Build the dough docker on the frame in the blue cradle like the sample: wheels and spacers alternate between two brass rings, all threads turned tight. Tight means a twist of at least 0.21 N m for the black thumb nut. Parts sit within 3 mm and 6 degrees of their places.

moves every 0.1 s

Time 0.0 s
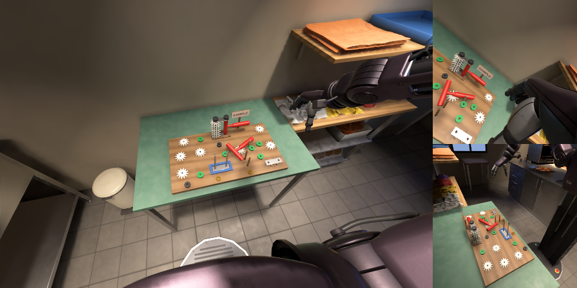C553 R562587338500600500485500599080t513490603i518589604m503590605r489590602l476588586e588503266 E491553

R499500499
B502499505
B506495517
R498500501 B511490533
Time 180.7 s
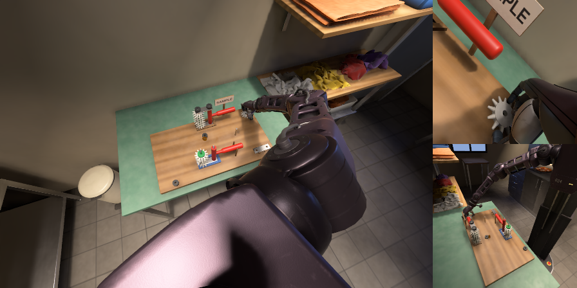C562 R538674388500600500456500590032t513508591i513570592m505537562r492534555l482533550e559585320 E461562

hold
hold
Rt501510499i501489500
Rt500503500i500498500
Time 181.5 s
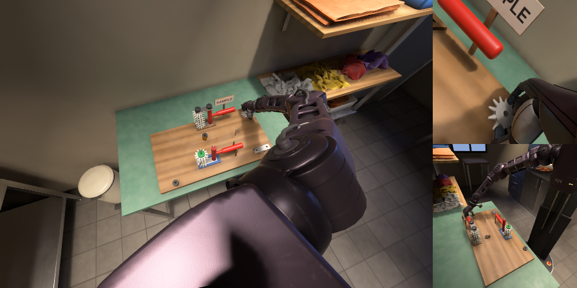C562 R538674388500600500456500590024t513514590i513565591m505537560r492534553l482533548e559585320 E461562

R498492498
R497482498500498500500l500501499
R492469493500494500500r500501499
R486459483500487500500
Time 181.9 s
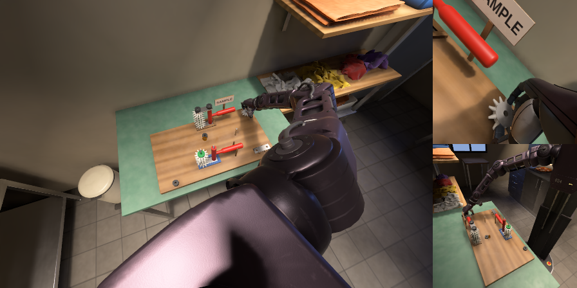C562 R537668387500600500453500588024t513514590i513565591m505537558r492534552l482534546e563578321 E461562

R480456472500480500500e524455500
R473458465499474500500e524463493
R468464460499470500500
R466469459499468500500
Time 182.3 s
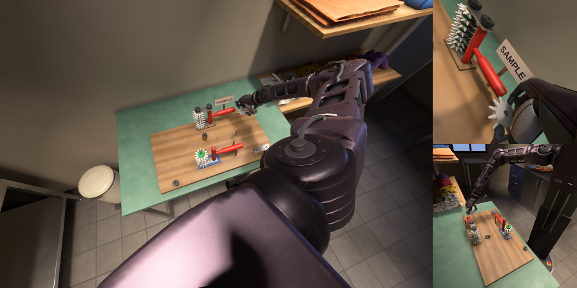C562 R528654376500600500428500570024t513514590i513565591m505537557r492535551l482534546e571564320 E461562

R465473458500467500500
R464477458500466500500
R464480457499465500500
R464483457499465500500
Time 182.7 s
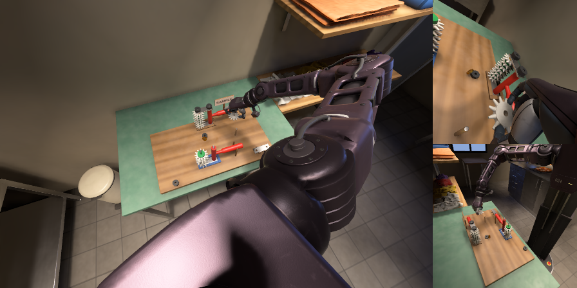C562 R517646362501600501407500537024t513514590i513565591m505537557r492535551l482534546e575560318 E461562

R464485457499465500500
R464487457499465500500
R464488457499465501500
R464490457500465501500
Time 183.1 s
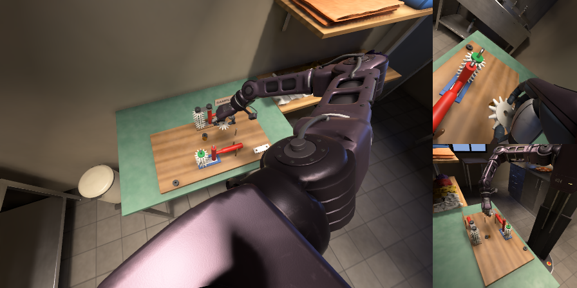C562 R502640344501600500401501486024t513514590i513565591m505537557r492535551l482534546e572561320 E461562

R464492457500465500500e479510514
R465493457500465500500e474511516
R465495458499465500500e470512517
R467498459499467500500
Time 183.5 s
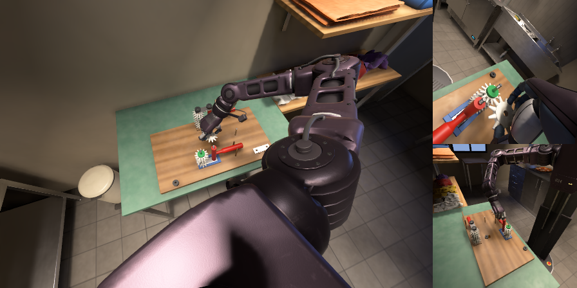C562 R491637329500600501415501447024t513514590i513565591m505537557r492535551l482534546e563565325 E461562

R471502464499471500500
R479505473500479500500
R487505484500487500500
R494503492
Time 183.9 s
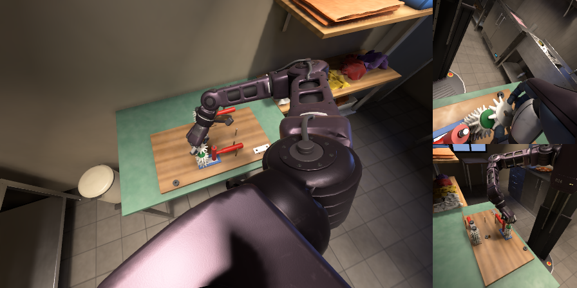C562 R480638316500600500440500420024t513514590i513565591m505537557r492535551l482534546e553570329 E461562

hold
hold
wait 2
R500500499
hold
